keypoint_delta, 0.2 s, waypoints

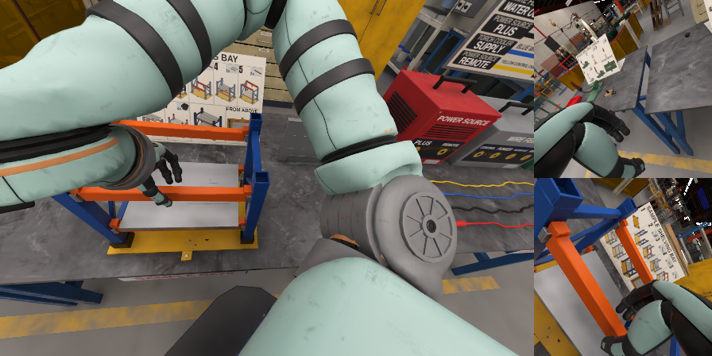R -114 290 179, 23 97 -6, -13 9 99, 34, tips 13 16 104, 18 62 105, 3 63 105. L -519 262 -165, 8 99 9, 73 0 -68, 34, tips 13 -16 104, 18 -62 105, 3 -63 105. Base. Head -49 45. Camera 1278, 13 79 60, 99 -17 0

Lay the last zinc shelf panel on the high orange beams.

R498462501501500498499500506t500500500i500500500m500500500 L501500501496499502502499496t500500500m500500500 B500500500 E502500
